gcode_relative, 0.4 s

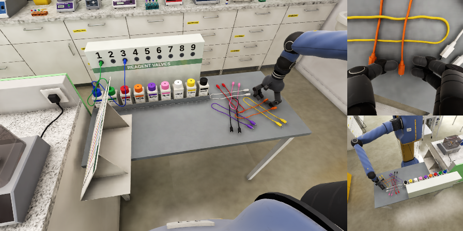R 674 -721 802, 0 0 -100, 95 32 0, 30, tips 0 -27 158, 15 25 160, -15 25 160. Base. Camera 129 -29 1509, 62 -16 -77, -25 -97 -1

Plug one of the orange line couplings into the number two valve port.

G91 G1 X0.0 Y0.0 Z0.0 A0.0 B0.0 C0.0 S20.6
M100 (thumb) 0.0 4.9 -0.1
M100 (index) 0.0 -4.1 -0.4
M100 (middle) 0.0 -4.8 -0.7
